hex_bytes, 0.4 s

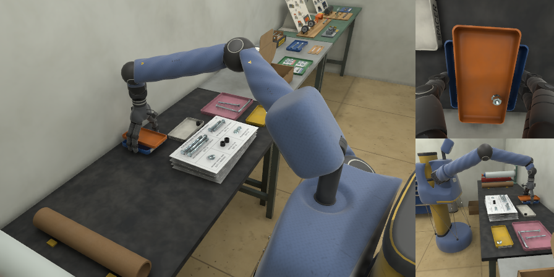R -308 846 1289, -1 100 0, -50 0 -86, 145, tips 0 -84 177, 15 83 178, -15 83 178. Base. Camera 881, -1 55 83, 100 2 0

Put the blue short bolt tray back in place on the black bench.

8F7A8F763800800800257800800800800800800800800800800800800
